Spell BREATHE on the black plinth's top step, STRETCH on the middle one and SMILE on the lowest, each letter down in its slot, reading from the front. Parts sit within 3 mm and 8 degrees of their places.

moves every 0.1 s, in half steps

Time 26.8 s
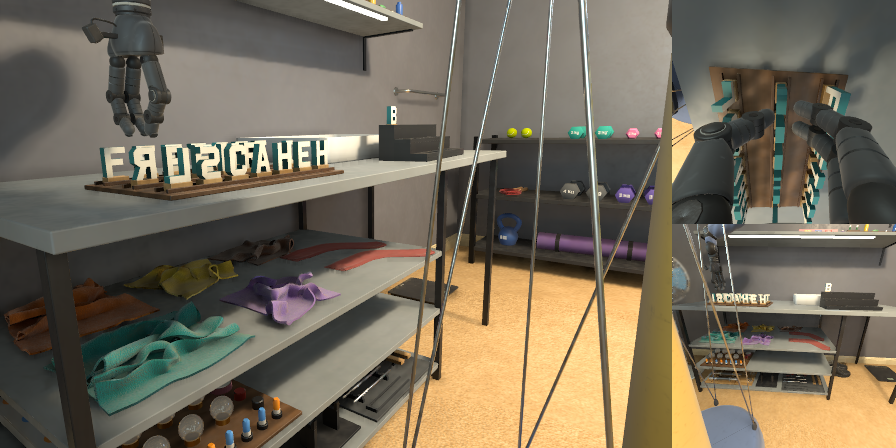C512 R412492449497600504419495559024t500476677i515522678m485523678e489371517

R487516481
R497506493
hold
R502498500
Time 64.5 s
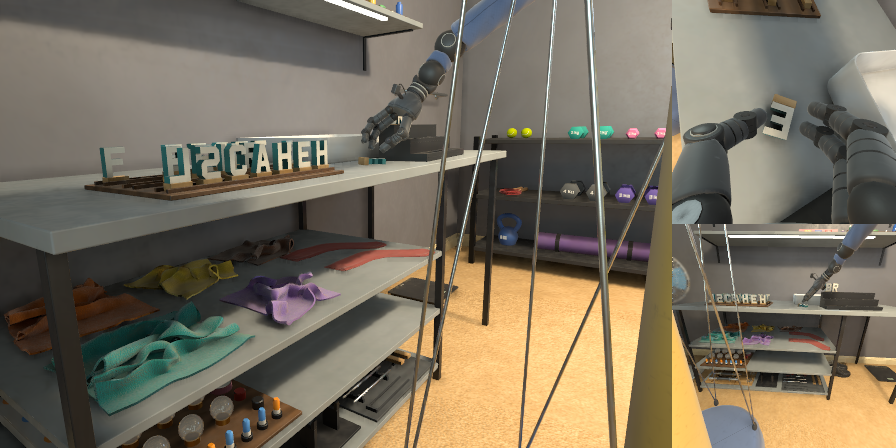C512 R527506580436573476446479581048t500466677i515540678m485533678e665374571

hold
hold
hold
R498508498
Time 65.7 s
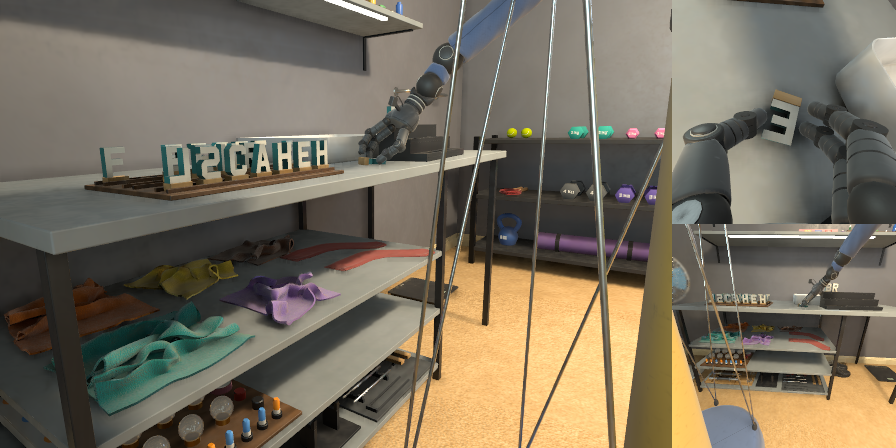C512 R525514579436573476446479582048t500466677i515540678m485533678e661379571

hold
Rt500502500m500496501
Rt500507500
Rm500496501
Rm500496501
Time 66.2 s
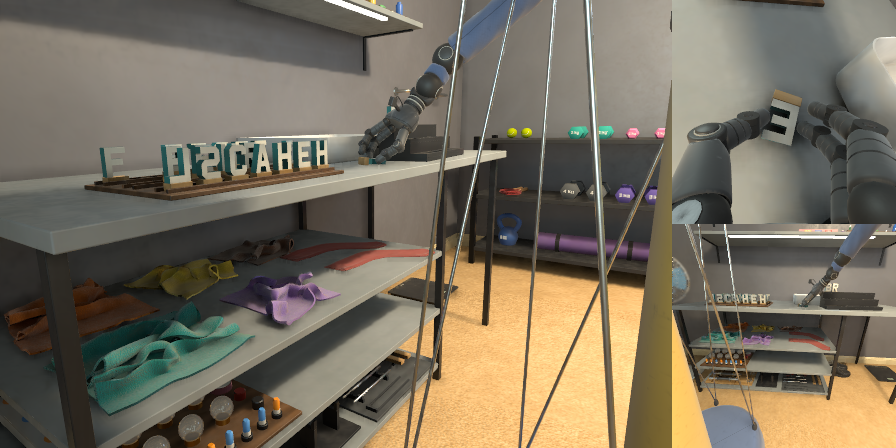C512 R525514579436573476446480582041t500471677i515540678m485529679e661379571

Rt500503501m500495501
Rt500503501m500494500
Rt500503500m500493499
Rt500504500m500492499
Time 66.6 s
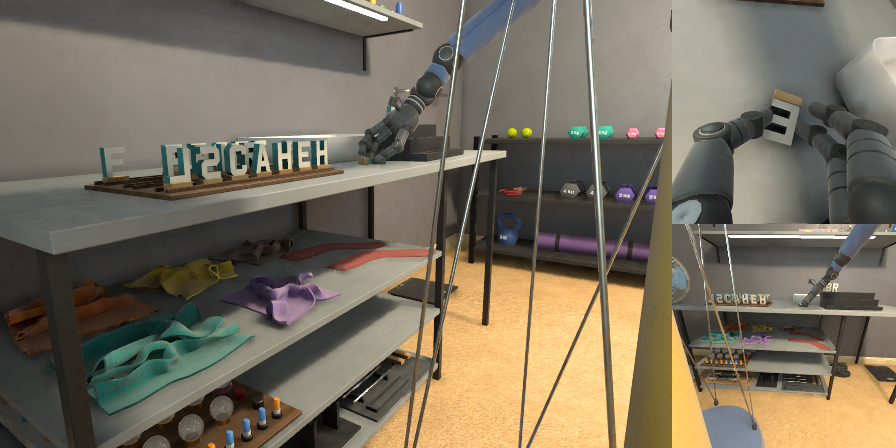C512 R525514579436573476446479582036t500474678i515540678m485525680e661379571

R498498498m500493498
hold
Rt500503499
hold
hold
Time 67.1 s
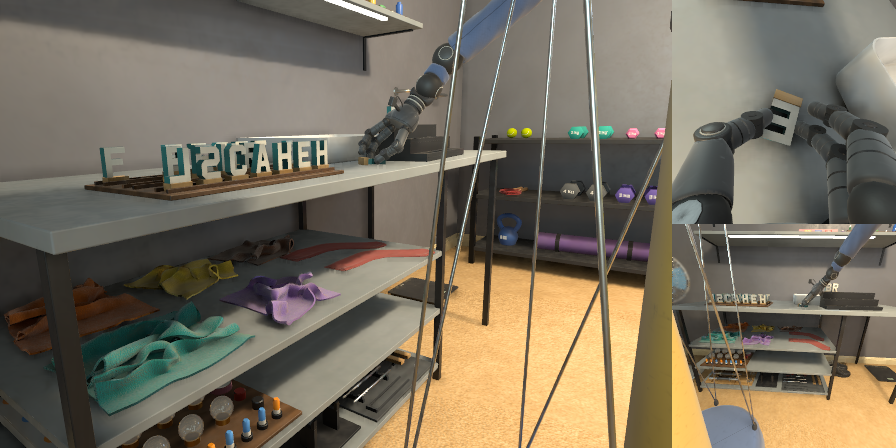C512 R525514579436573476446479582036t500474678i515540678m485524680e661379571

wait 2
R500496498
R500492498
R501486496
R501482496
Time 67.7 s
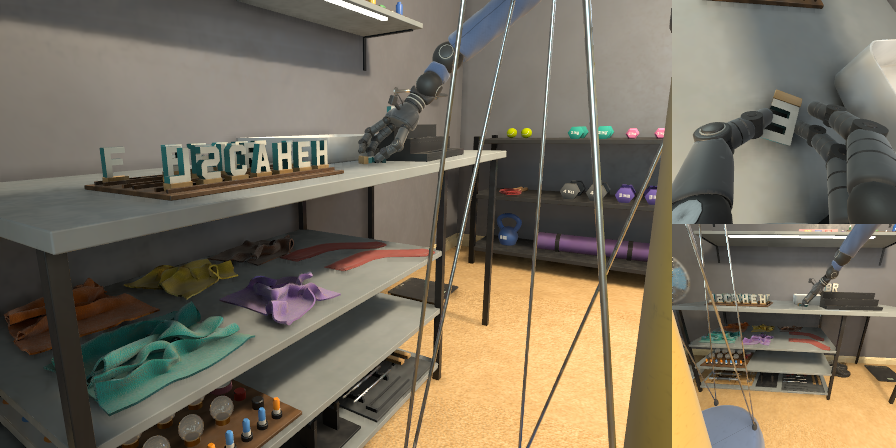C512 R525512579436573476446479582036t500474678i515540678m485524680e661379571

R500478498
R498476498
R498482498
hold
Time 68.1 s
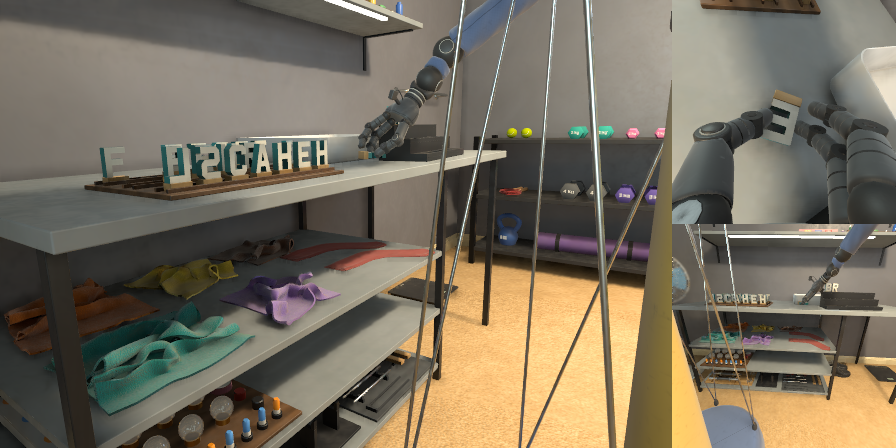C512 R525509579436573477446479582036t500474678i515540678m485524680e663377571

hold
hold
hold
R500480498
R500466498500496498500
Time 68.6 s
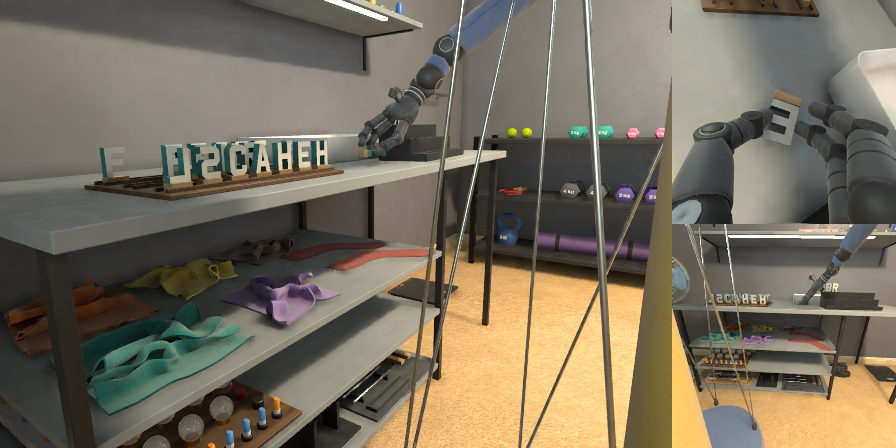C512 R525507579436573476446479582036t500474678i515540678m485524680e663376571

R498470500507478485500e471482517
R494480497513458472500
R490484498521444463500
R493486495527438460500
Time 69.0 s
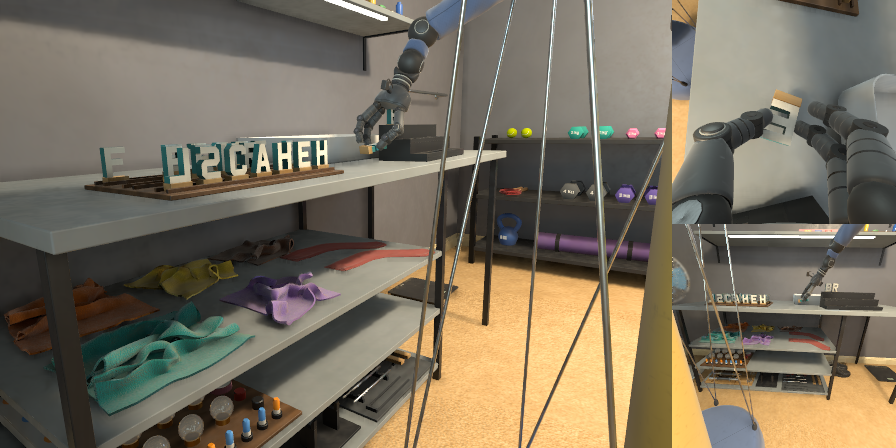C512 R524504579460587470420483558036t500474678i515540678m485524680e652373576

R493486493533434461500
R496486491539428462500e374482536
R496488487547426466500e381482529
R498490487552426471500e401484521
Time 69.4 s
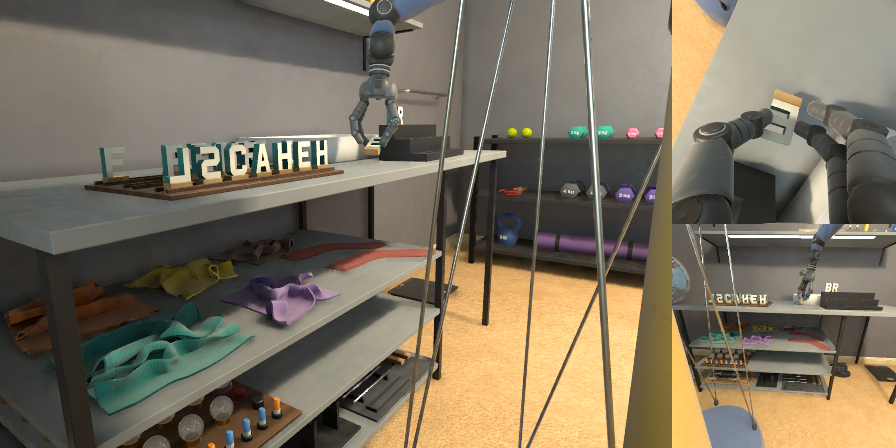C512 R525502578493599488400494508036t500474678i515540678m485524680e630370582

R501494484555428479500e425490513
R501496484557428488500e450494507
R503498484556428496500
R503500482554430504500
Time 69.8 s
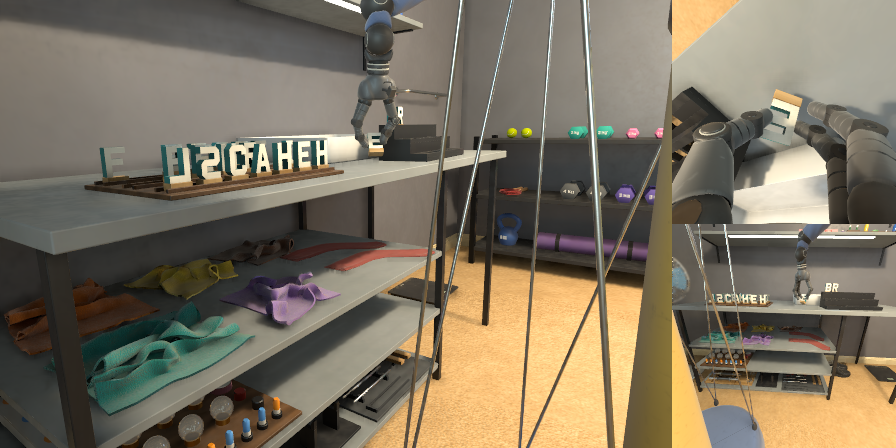C512 R525502576494596526410507456036t500474678i515540678m485524680e621368584

R505502483547438508500
R506502487535452510500
R506502491527464511500
R503500492522470512500e568498486
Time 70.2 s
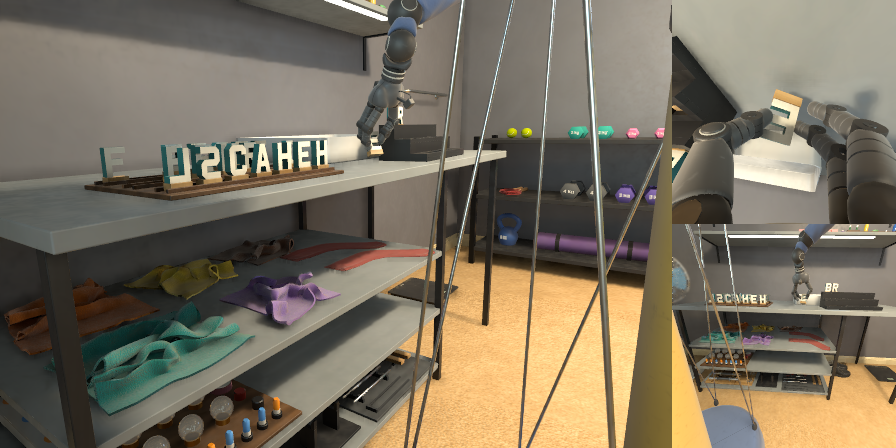C512 R525503575476587544428515432036t500474678i515540678m485524680e631370582

R504502491520470512500e572498484
R504502491518470513500e583510476
R506502491516472515500e588518471
R507500495515472517500e581520470
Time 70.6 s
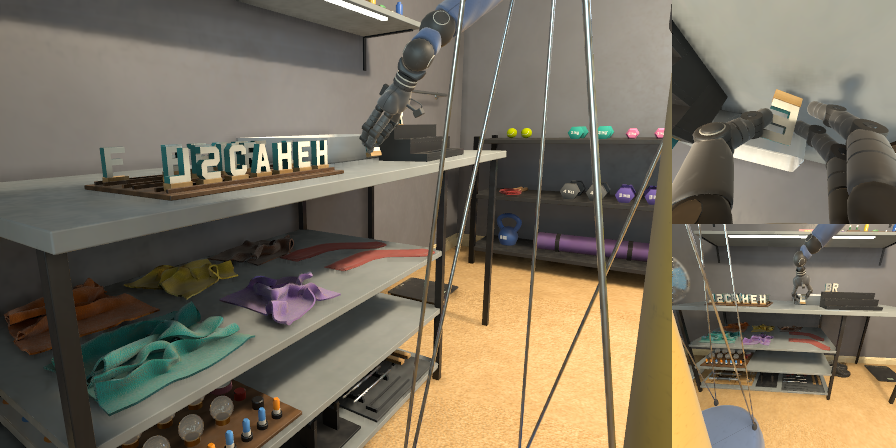C512 R525503574460578547442518421036t500474678i515540678m485524680e645372578

R507502497515472517500e568520472
R507504497515472517500
R505502497515472517500
R505508497514480515500
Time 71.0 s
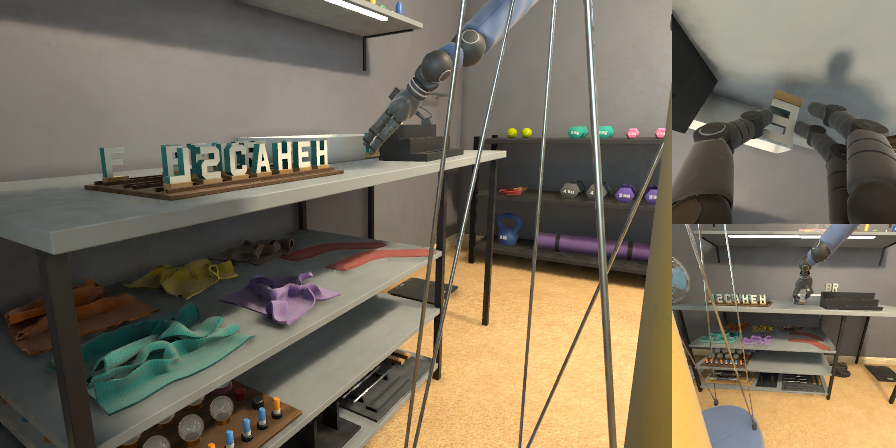C512 R526504574444569545456521413036t500474678i515540678m485524680e656375574

R503516494508488510500
R501516492
R501506496
hold
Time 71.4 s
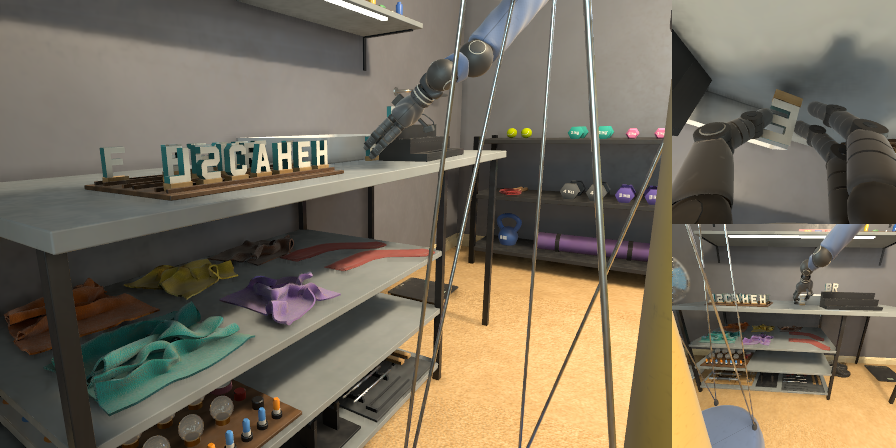C512 R526507573440566545458522412036t500474678i515540678m485524680e656377574

hold
R501506496504500503500
R501514496505500505500
R501514496
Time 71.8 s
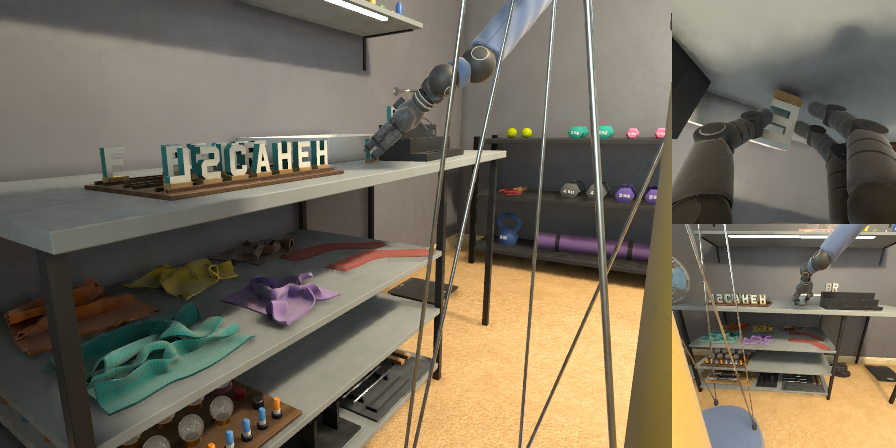C512 R526509573439564546458523412036t500474678i515540678m485524680e655380573

R501510496502502502500
R499506496
R499500496502500500500
R500498498
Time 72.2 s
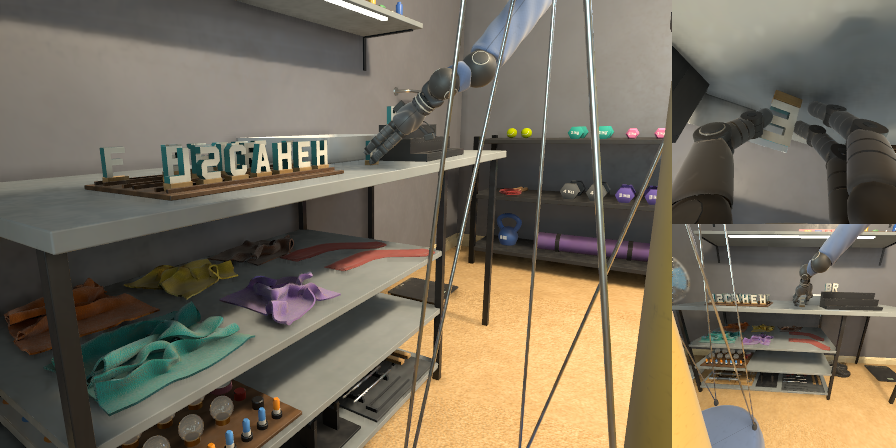C512 R526510573439563547457523413036t500473678i515540678m485523680e654382573

R500498498
hold
hold
Rt500494500m500505500
Rt500495499m500504499
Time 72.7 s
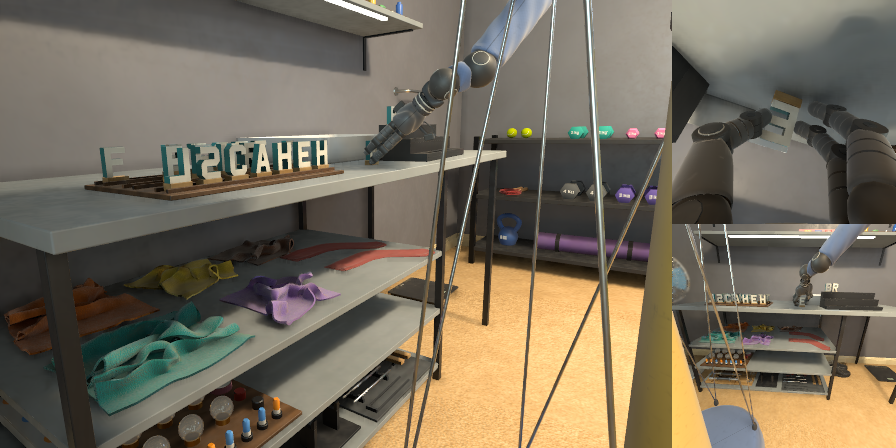C512 R526511573439563547457523413039t500471678i515540678m485525679e654382573

Rt500496498m500504499
Rt500494499m500505499
Rt500496500m500505500
Rm500504500
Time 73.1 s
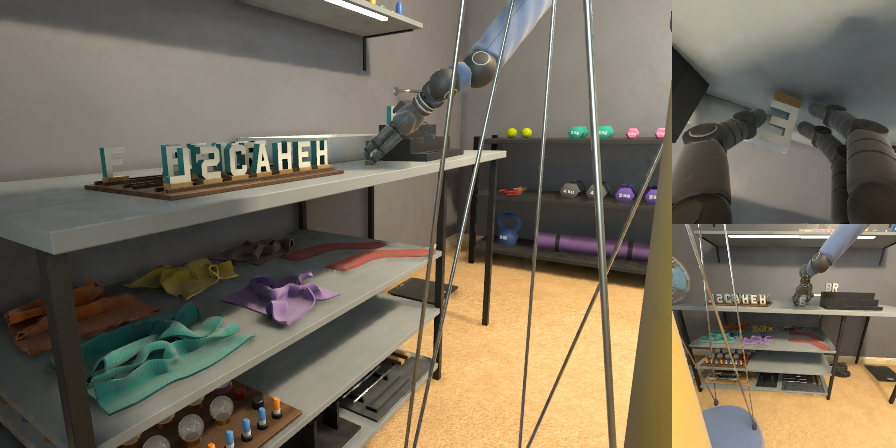C512 R526511573439563547457523413048t500465677i515540678m485531679e654382573

hold
Rt500501500
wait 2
R503490496
R505482493
R510472490
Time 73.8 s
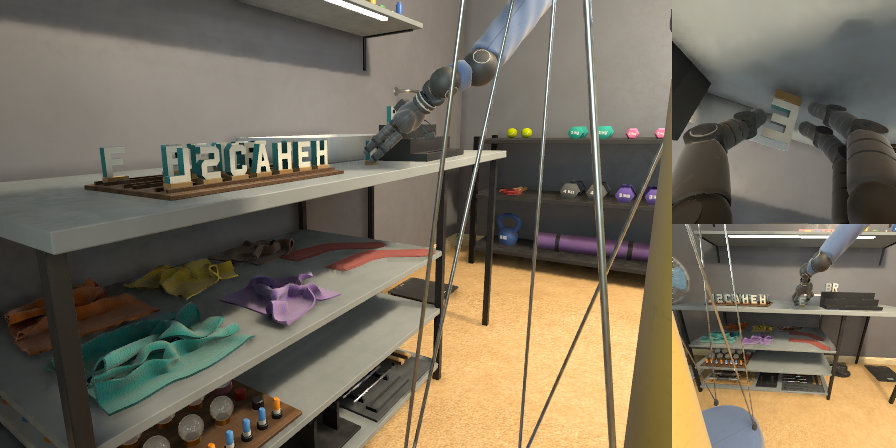C512 R526509573439563547457523413048t500466677i515540678m485532679e655381573

R512464488
R515458486
R513460486
R508474491
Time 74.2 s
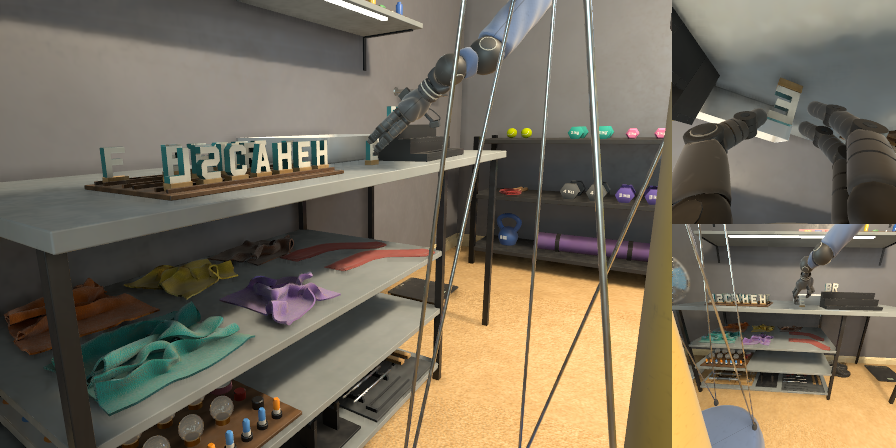C512 R529501571439563547457523413048t500466677i515540678m485532679e661377572

hold
hold
hold
R501496496
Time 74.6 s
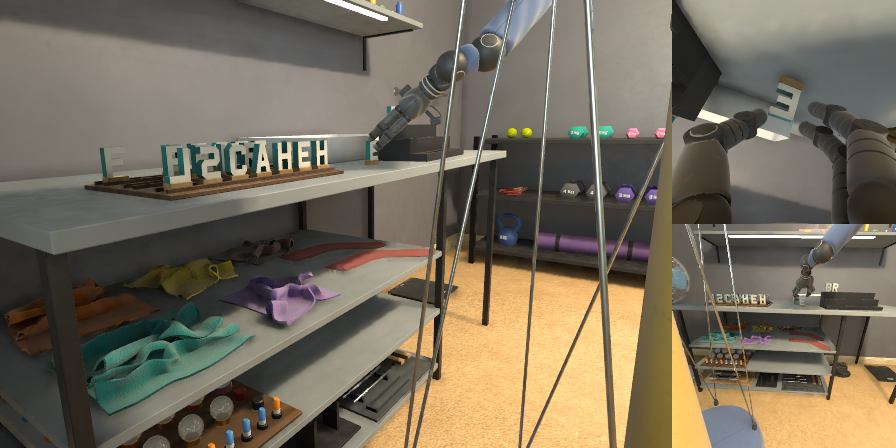C512 R529500570439563547457523413048t500466677i515540678m485532679e661376572

hold
hold
R501496496
hold
hold
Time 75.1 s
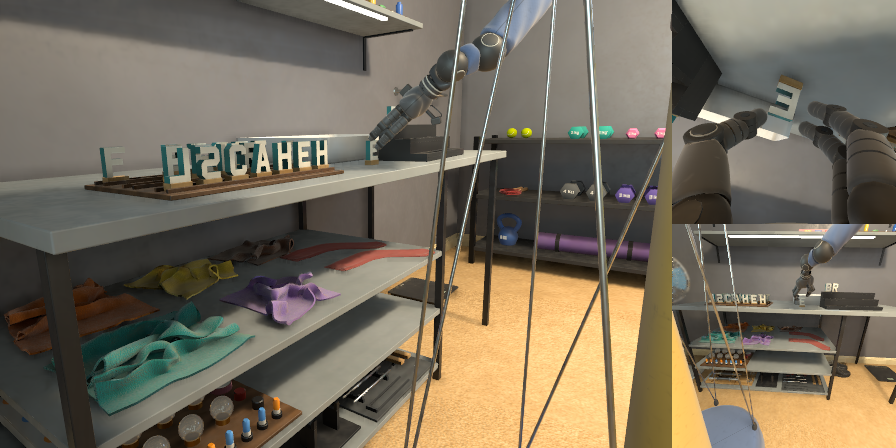C512 R530500570439563547457523413048t500466677i515540678m485532679e662376572

R498488500496492491500
R496478501493486481500
R497472504492484476500
R498472502492482476500
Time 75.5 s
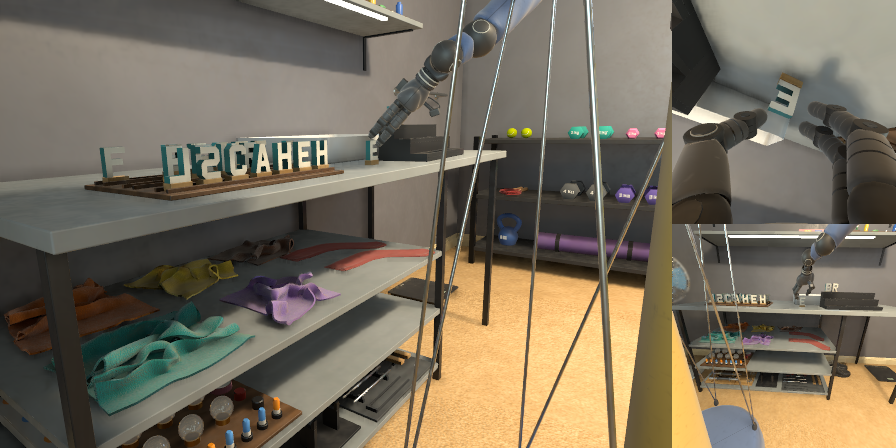C512 R529498570441570541465525410048t500466677i515540678m485532679e664370572

R497470504492482476500e501456508
R495472503490482476500
R493480505490482474500
R493486507491480472500
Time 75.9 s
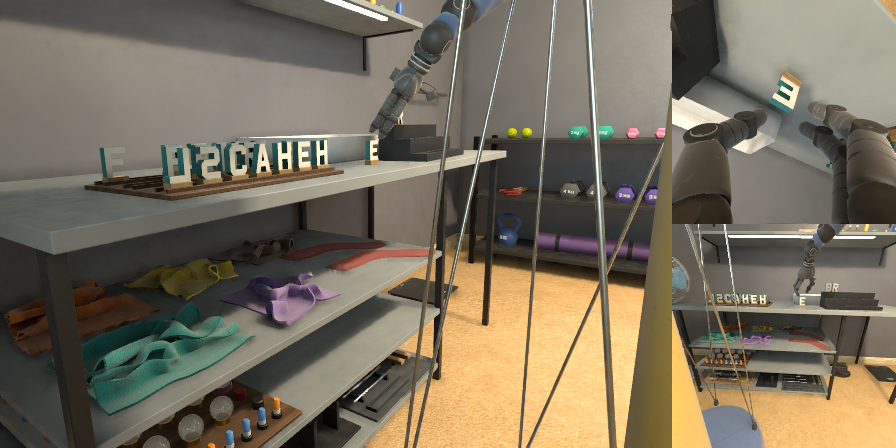C512 R528493571450582529484524404048t500466677i515540678m485532679e662362574

R493490507489480470500
R491488506489480470500
R491488506491480470500
R491490506491480470500
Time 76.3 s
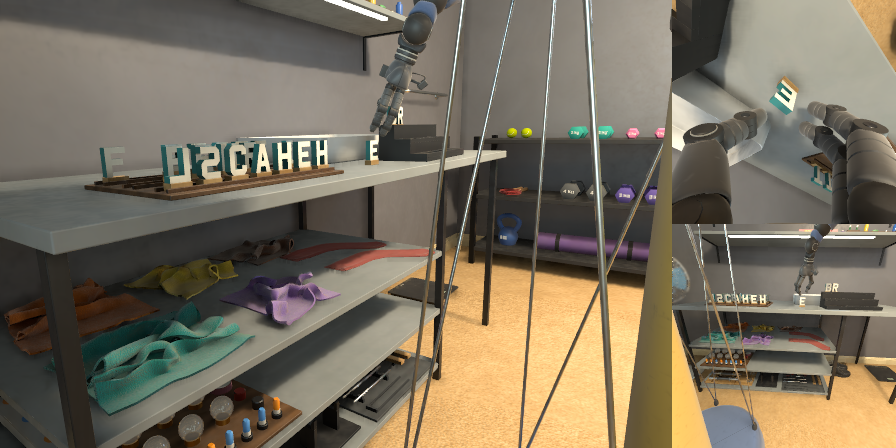C512 R527492573464592517503519402048t500466677i515540678m485532679e652359578

R491490506491480470500
R489490504491480470500e416484526
R489490504491480470500
R489490506491482470500
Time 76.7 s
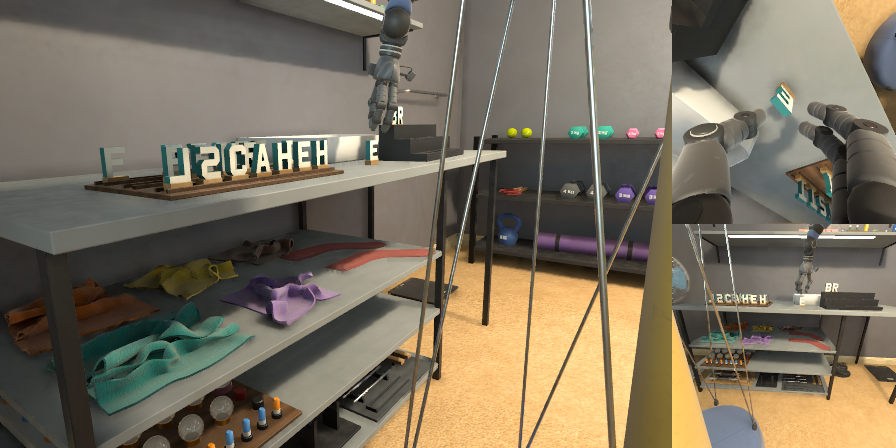C512 R525491574482598506522510403048t500466677i515540678m485532679e636356583

R491490506491482470500
R491490504493482472500
R494492501495488481500
hold
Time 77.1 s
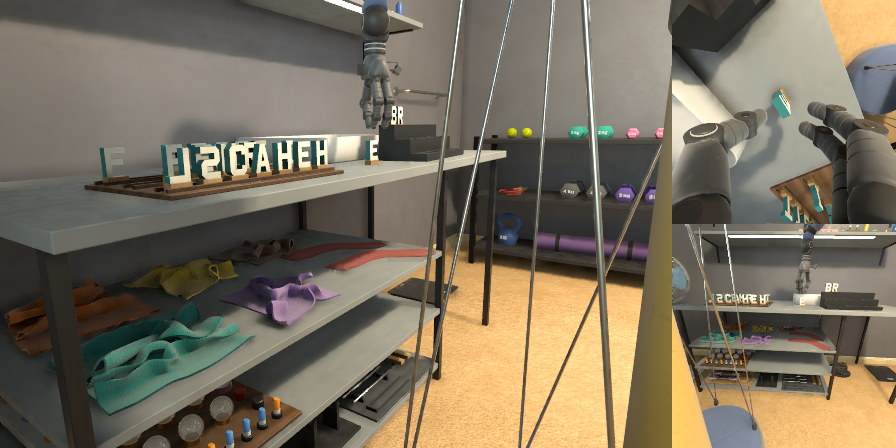C512 R524490575499600500534501406048t500466677i515540678m485532679e621355586

hold
hold
hold
R500498498
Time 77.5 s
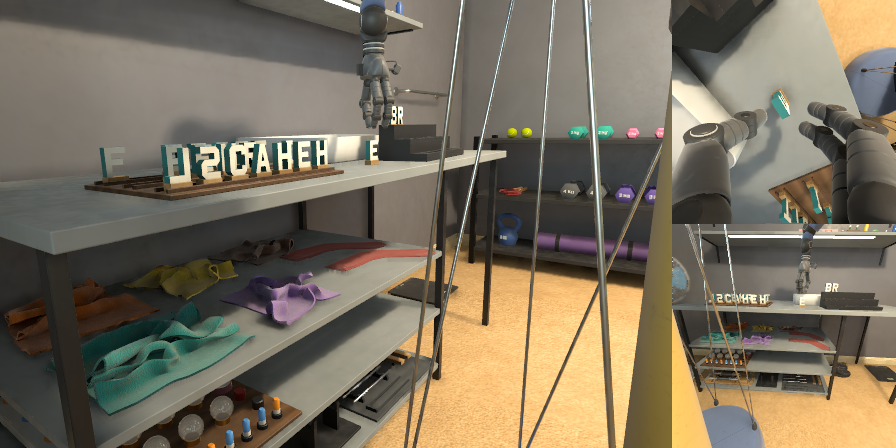C512 R524490575500600500534500406048t500466677i515540678m485532679e620355586

R500500498
R500500500
hold
hold
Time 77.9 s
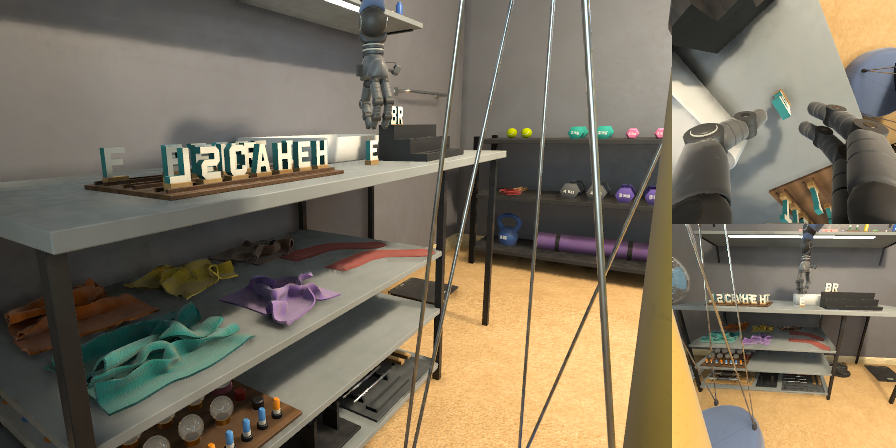C512 R524490575500600500534500406048t500466677i515540678m485532679e619355586

hold
R501478496t500505500i500491500m500494500
R499456494500498500500i500488500
R496440489500490500500t500505500i500487500m500494500e506472501
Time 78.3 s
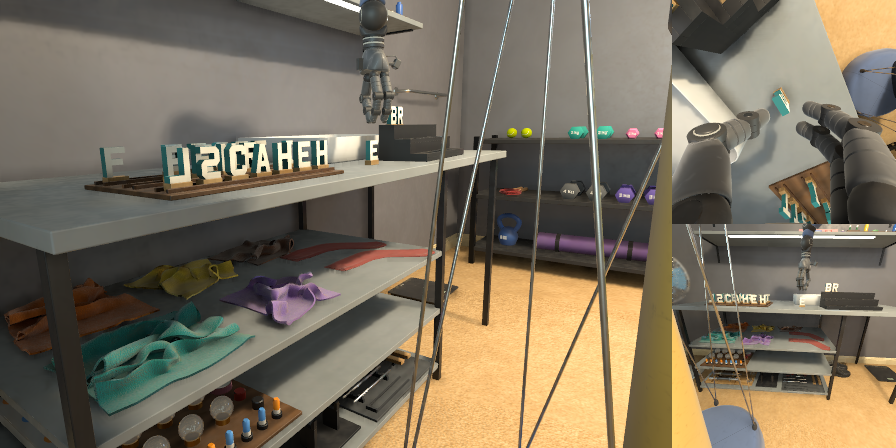C512 R524485575500600500535500407037t500470677i515531678m485527679e621353586

R491438484498482500500t500505500i500489500m500495500
R482452478498476500500t500505500i500494500
R472476475498472498500t500502499i500498499m500497499
R469502478496470497500t500505498i500496498m500495498
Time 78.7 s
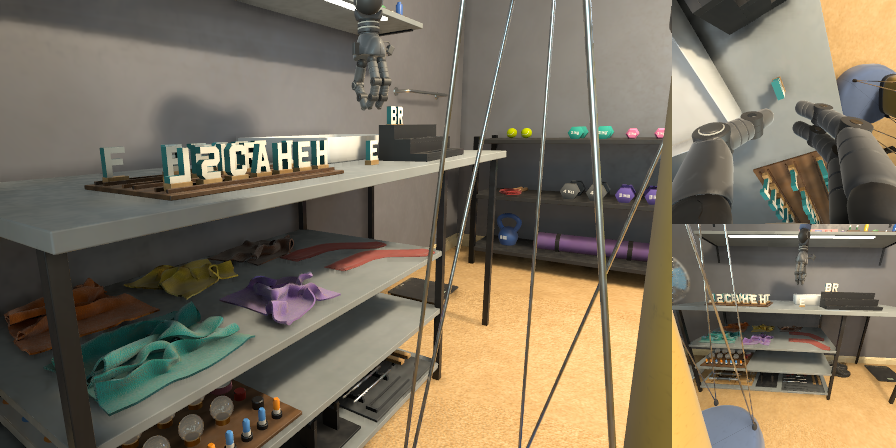C512 R520477571500600499553499415026t500475676i515524678m485523678e618349586

R474522487496468497500t500501500i500499500m500499500
R491542503496462497500
R509552516496458497500e480514500
R524556525498464498500e496516499
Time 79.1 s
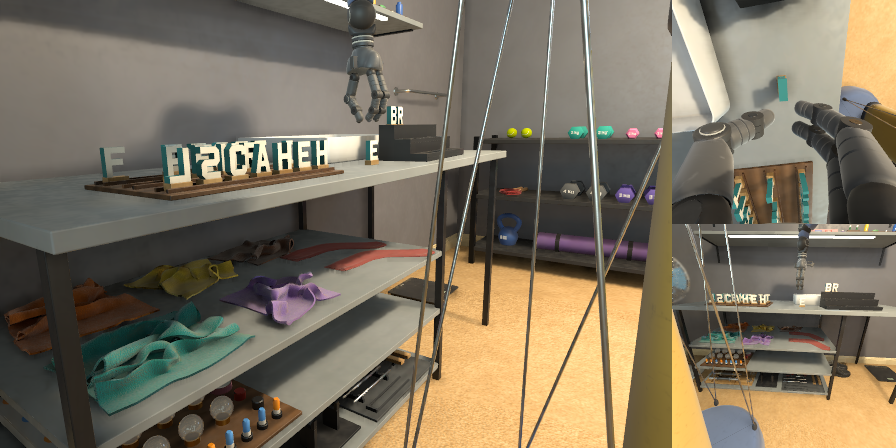C512 R519487573504600497574495433024t500476676i515523678m485522678e611351586

R528552527500474500500
R522542516500486500500
R513528508
R504512501
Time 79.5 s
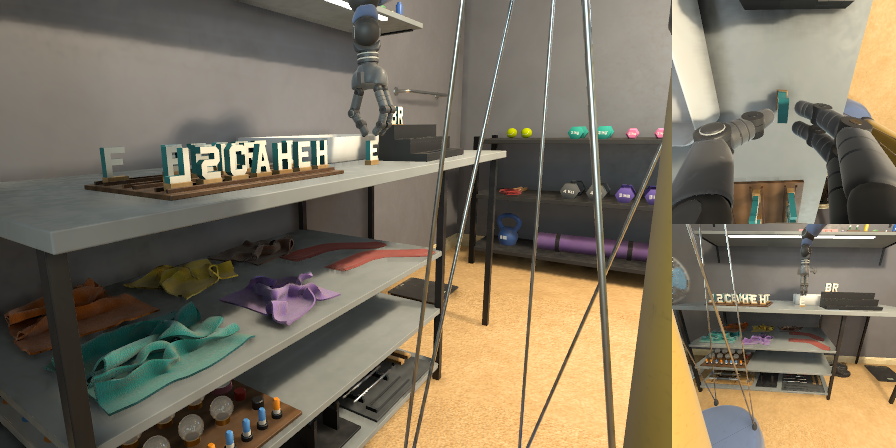C512 R523496576504600496580494440024t500476676i515523678m485522678e612355586

hold
hold
hold
hold
hold
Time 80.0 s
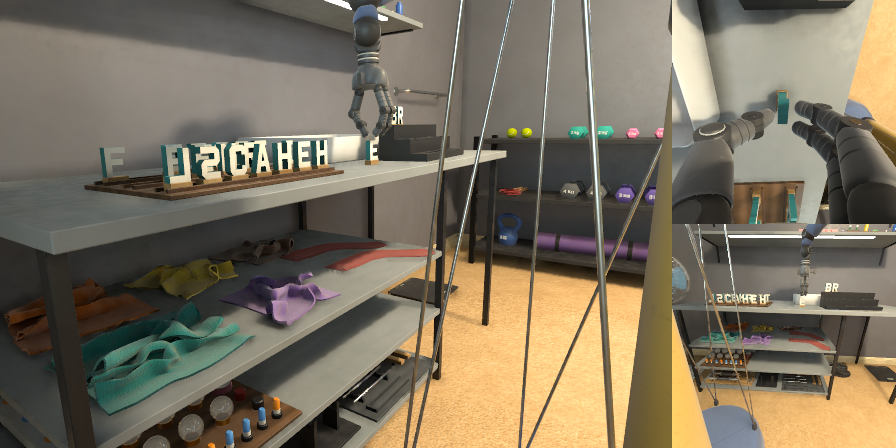C512 R523496576504600497580495440024t500476676i515523678m485522678e612355586

R501516496500502500500
R499532496
R499532496
R499520496
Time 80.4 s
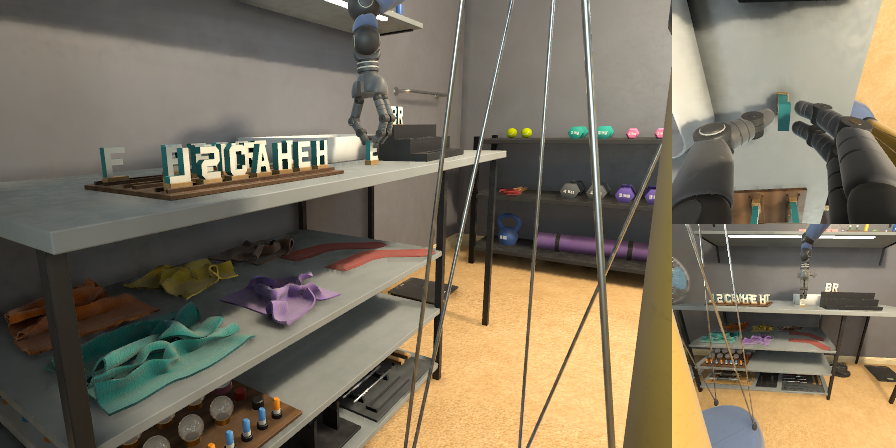C512 R522502576504600497579494439024t500476676i515523678m485522678e610358586

R501510496
hold
hold
hold
hold
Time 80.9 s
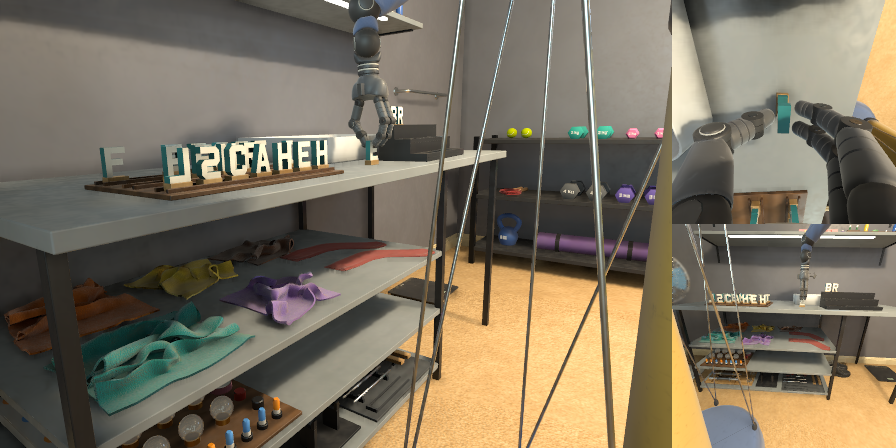C512 R522503576504600497579495439024t500476676i515523678m485522678e610359586

hold
R499496496
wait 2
R500496498
hold
Rt500504500i500495500m500494500
